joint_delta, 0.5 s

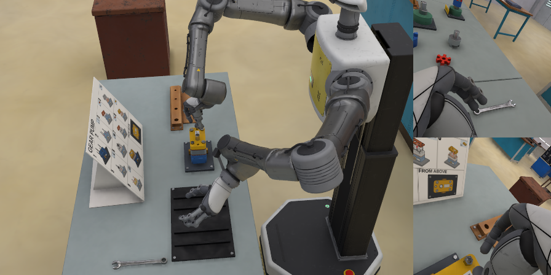R joints 103 26 -103 93 -99 91 -35, 559 -33 136, 0 1 -100, 53 -85 0, 10, tips 17 32 123, 18 69 124, 7 47 80, -11 44 71. L joints 81 83 -99 127 -153 72 7, 596 382 158, 76 -27 -59, -18 -96 21, 68, tips 12 -9 134, 26 -93 135, 7 -93 135, -11 -44 71. Torso joints 764. Base. Camera 555 1336 1279, -2 -75 -66, -100 6 -3

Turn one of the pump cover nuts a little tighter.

R502509496517481484476499t500500501i500499500m500500500r500500499 L500500500500500501500501t500500500i500500500m500499500r500500499 B500500500
